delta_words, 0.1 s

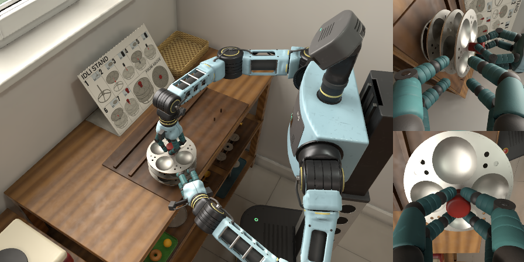R -93 974 782, 0 100 -1, 85 0 -52, 4, tips 19 -10 129, 19 10 129, -19 12 130, -19 -10 129. L -39 976 648, -34 41 85, -16 -91 38, 24, tips 18 20 131, 19 -20 131, -19 -20 131, -19 20 131. Base. Camera 1127, 0 75 66, 100 0 0

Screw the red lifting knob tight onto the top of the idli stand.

R down 4 tipaway 0 close 4t499510496i500484493m500481491r500517493 L left 2 near 2 tipnear 1 open 3t500504500i500497500m500497500r500504500 B500500500
